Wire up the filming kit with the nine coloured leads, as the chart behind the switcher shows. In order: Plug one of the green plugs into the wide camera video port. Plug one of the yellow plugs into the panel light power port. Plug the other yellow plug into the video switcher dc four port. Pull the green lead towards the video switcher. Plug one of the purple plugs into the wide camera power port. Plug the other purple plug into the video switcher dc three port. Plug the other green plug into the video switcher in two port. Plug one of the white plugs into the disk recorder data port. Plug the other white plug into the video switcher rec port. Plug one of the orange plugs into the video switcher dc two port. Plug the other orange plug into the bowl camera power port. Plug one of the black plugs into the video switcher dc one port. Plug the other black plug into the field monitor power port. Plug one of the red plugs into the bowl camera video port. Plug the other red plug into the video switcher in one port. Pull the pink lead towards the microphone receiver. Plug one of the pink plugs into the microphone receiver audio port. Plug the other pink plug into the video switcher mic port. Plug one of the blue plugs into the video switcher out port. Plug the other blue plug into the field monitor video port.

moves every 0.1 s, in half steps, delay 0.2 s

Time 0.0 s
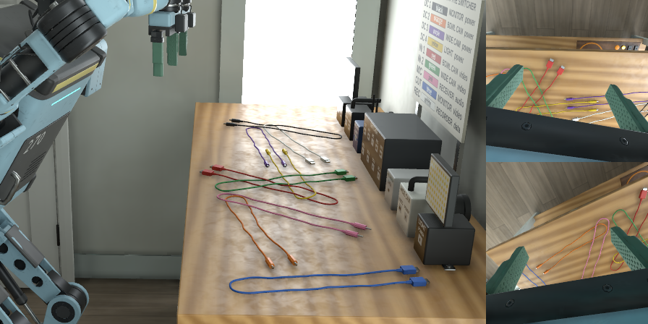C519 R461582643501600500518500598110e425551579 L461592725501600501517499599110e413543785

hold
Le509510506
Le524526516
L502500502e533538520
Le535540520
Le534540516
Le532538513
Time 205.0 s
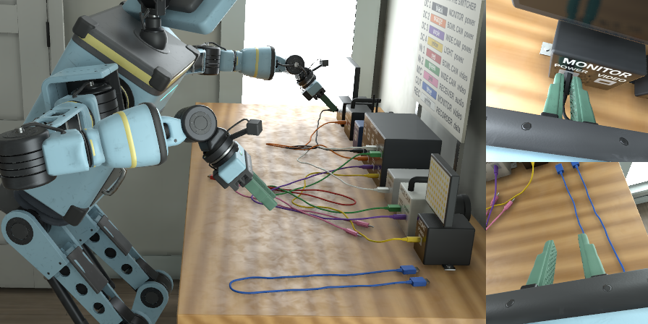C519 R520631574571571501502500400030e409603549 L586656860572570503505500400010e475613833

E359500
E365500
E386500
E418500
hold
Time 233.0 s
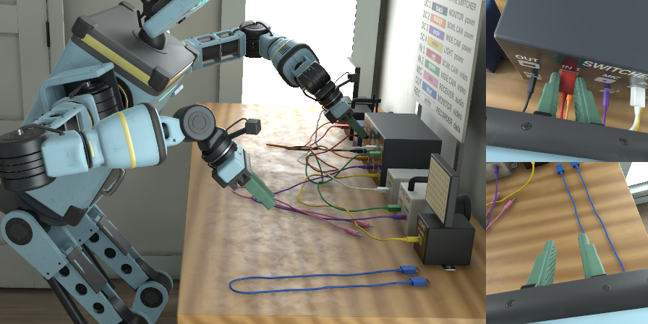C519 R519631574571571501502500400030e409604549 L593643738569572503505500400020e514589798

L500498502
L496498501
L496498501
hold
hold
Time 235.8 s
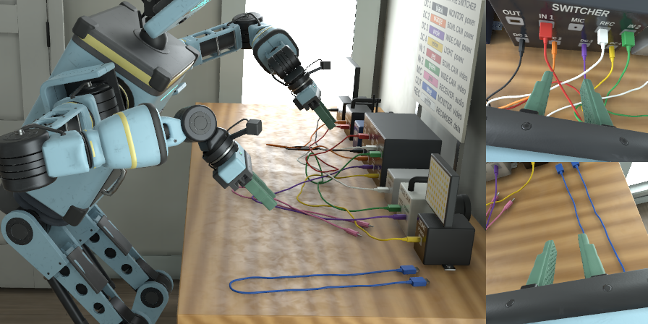C519 R520631574571571501502500400030e409604549 L566634727563577490484500401038e509583804

L390506425509546519500
L388506424509546519500e522478452
L388512426511546518500e527478441
L393520433513544516500e529486432
L405530441510538512500e527492433
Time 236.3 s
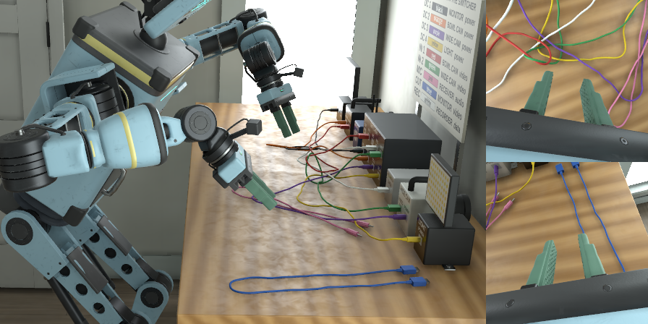C519 R520631574571571501502500400030e409604549 L535636704539588473442500418038e514578792

L419536453510532511500
L439538466507524507500
L458538477505516505500
L475534486503510504500
L487526492
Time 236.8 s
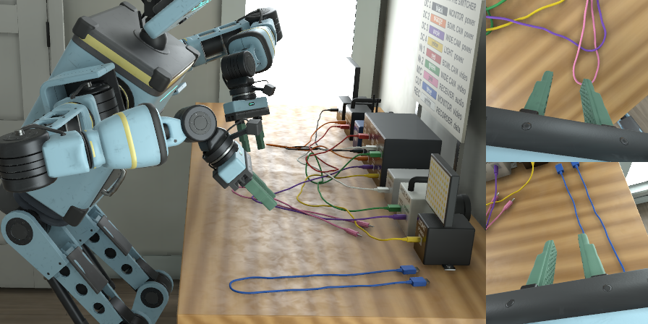C519 R520631574571571501502500400030e409604549 L514645690522594472421500439038e521578777

hold
L500504500
hold
hold
Re498488500 L505514495500500500482
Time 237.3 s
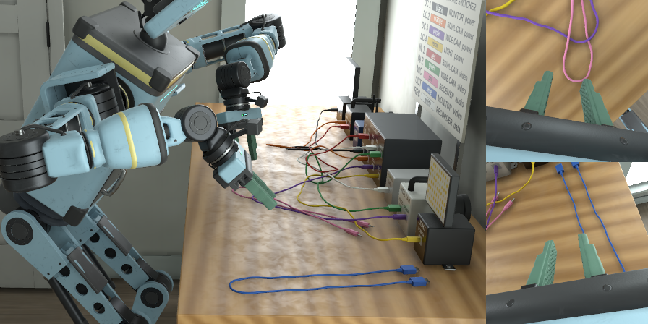C519 R520631574571571501502500400030e409604549 L511649689520594473419500441038e522580775

L512530488
L519552481498502500500
L521566478
L519560479
L513550484e509526478
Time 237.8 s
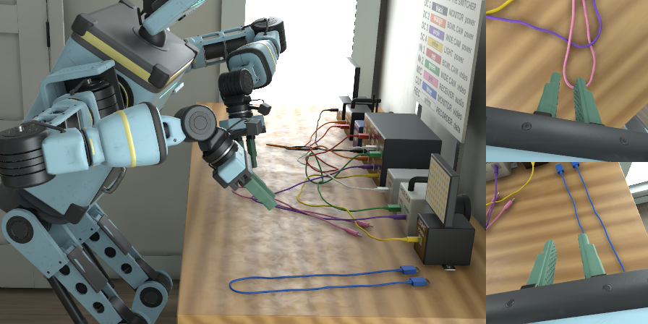C519 R520631574571571501502500400030e409603549 L514658686520594472419500442020e524587771

Re500504500 L506534489e504516485
L503520493
hold
L504510497500500502480
hold
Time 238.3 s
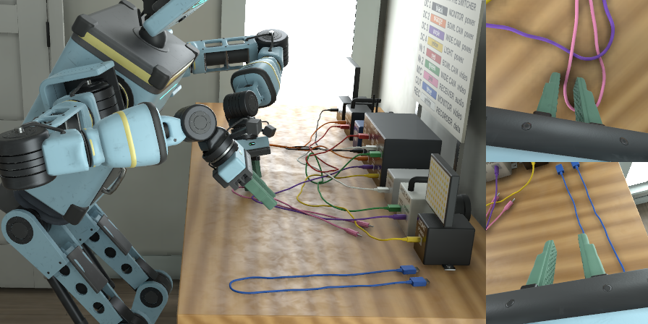C519 R520630574571570501502500400030e409603549 L517667684520594472419500442020e526591768

L502510498498500500500
hold
hold
hold
hold
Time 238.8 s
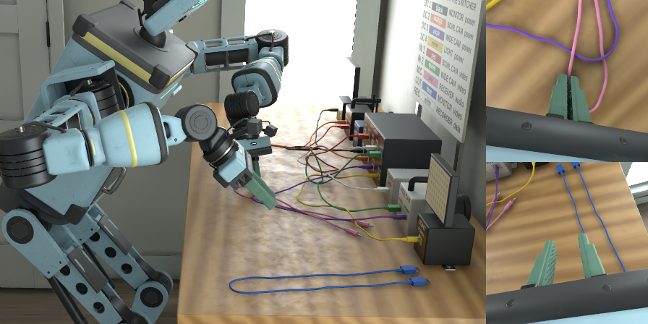C519 R520631574571571501502500400030e409603549 L518667684521594473419501441003e526591768

hold
L491506506496512503500
L490504522492522499500
L492502548489534498500
L491498568489544496500e469494607
L491498579489548496500e455478607
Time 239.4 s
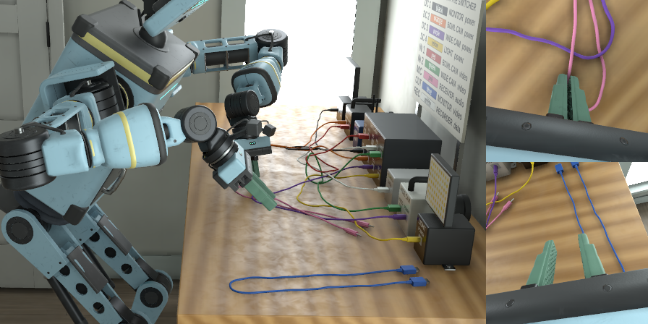C519 R520631573571571501502500400030e409603549 L517667686519592466413500451003e524592778

L490496575487548496500
L492496570488546498500
L491496568488544498500
L493498566488540498500
L495498564488538500500e438524575
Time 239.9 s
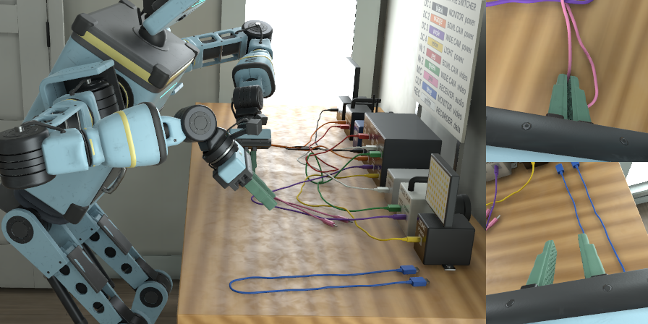C519 R520631574571571501502500400030e409603549 L514666704505587452401499488003e513590801

L494500562490536500500e438542567
L491500581490536500500e423542572
L488500610492534501500
L485500628496528501500
L484502635500520500500
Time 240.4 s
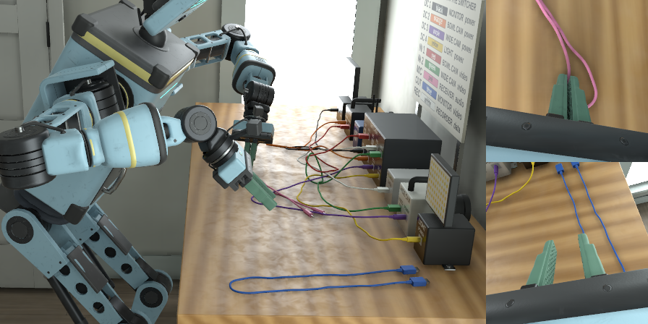C519 R520631574571571501502500400030e409603549 L511666726486581443403500525003e489599826

L484500635
L486500634502502500500
L486502632502496500500
L486502632504490499500e387528513
L487502626504488501500
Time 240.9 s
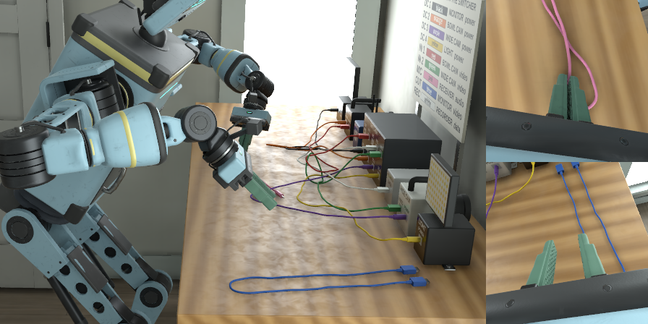C519 R520631574571571501502500400030e409603549 L507665757479580443406500535003e462604837

L488504611504486501500
L490504595506486499500
L493504578506488499500e455512495
L494504560506492499500
L496502539504494499500
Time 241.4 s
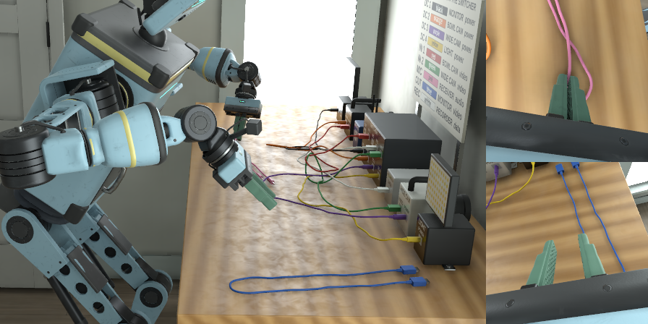C519 R520631574571571501502500400030e409603549 L502666788486580442403500524002e437609839

L498502523
hold
hold
L502500500500500500510
L502500500500500500507
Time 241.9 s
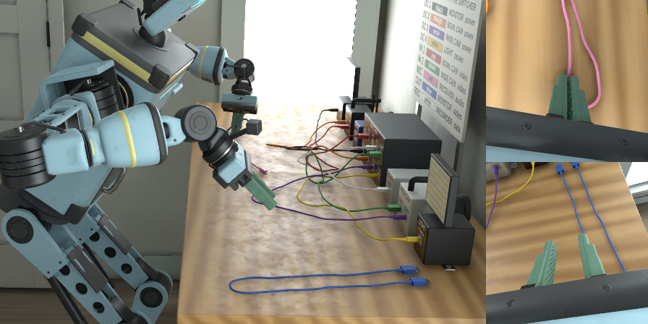C519 R520631574571571501502500400030e409603549 L501667798489582444402500519002e432610838

hold
hold
L500500498500500500503
L500492500
L500478500500500500525
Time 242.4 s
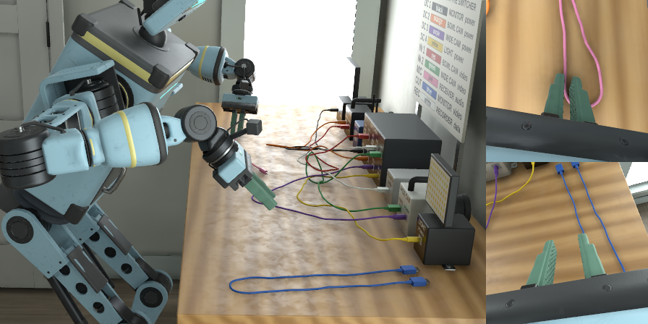C519 R520631574571571501502500400030e409603549 L501667798489582444402500519009e432610838

L500460500
L498444500
L498438500e498504498
L500444500
L502456500
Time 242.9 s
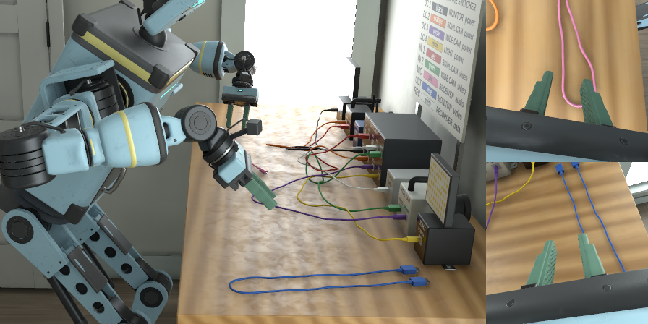C519 R520631574571571501502500400030e409603549 L501659798489582444402500519037e431610838

L500470500500500502500
L500482498
hold
hold
L502498498
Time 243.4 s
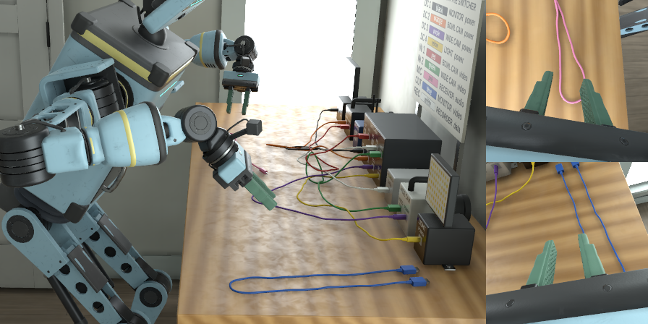C519 R520631574571571501502500400030e409602549 L501648798489582444402500519037e432610838

L506492487500498500500
L509484472
L517476455498496500500
L522468439496496501500e537496504
L531458420494494501500e555494503
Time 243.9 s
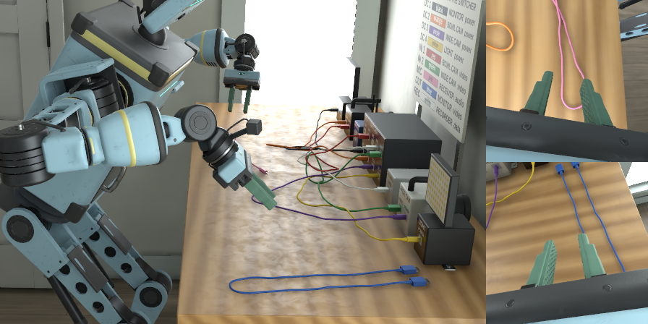C519 R520631574571571501502500400030e409602549 L503645792490582443402500517037e435609838

L536454401494494501500
L541466392494492499500
L540484388492492501500
L542494385490492502500
L543498385492492499500
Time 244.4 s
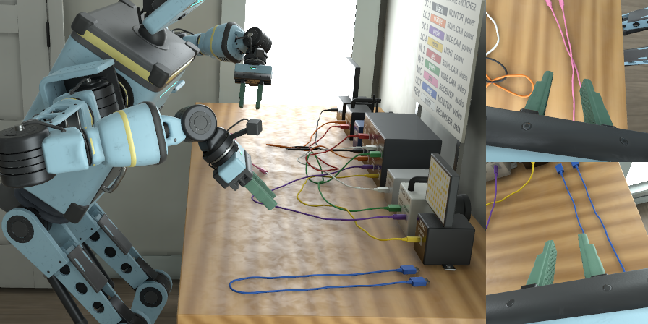C519 R520631574571571501502500400030e409602549 L512636769492579440401500512037e449605839

L543500385492492499500
L542500385492492499500
L543502385492490499500
L544506387492490499500
Re500502500 L540510398492492499500e585482449
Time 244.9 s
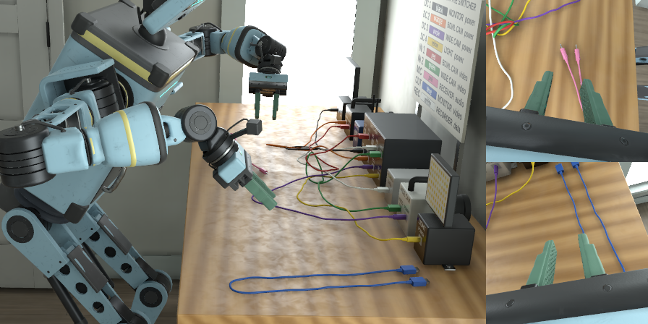C519 R520631574571571501502500400030e409602549 L525635736497575434400499504037e479597831

L535512409494494499500e575482449
L530512428494494499500
L525510443
L517506459496496499500
L511506472
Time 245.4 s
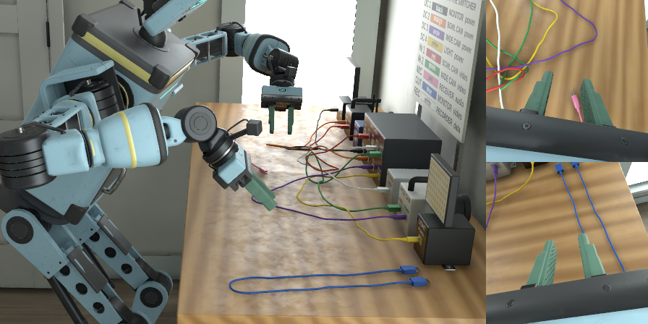C519 R520631574571571501502500400030e409603549 L534638715500572430400499499037e496594820

L506504487
hold
hold
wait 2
B497500505
B488498519
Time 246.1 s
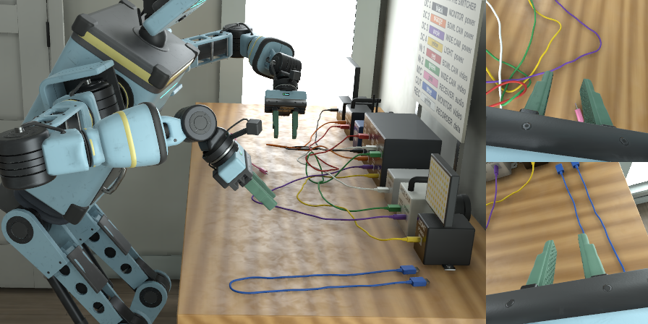C519 R520631574571571501502500400030e409603549 L536639710502571430400500498037e501594816

B476496537
L494496501 B467494551
B463493557
B466493552
B474495539
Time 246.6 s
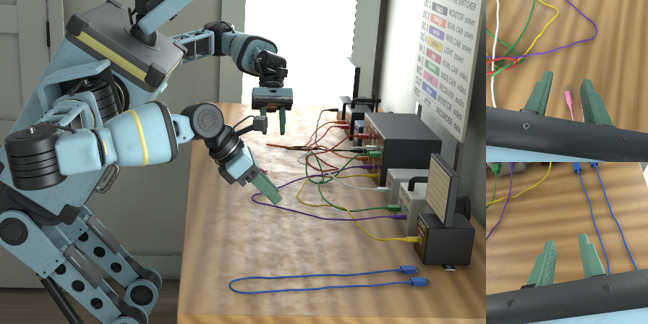C519 R523631587570571509514500401030e416603549 L523639724510571430401500486037e470594826

B487498521
hold
hold
hold
hold
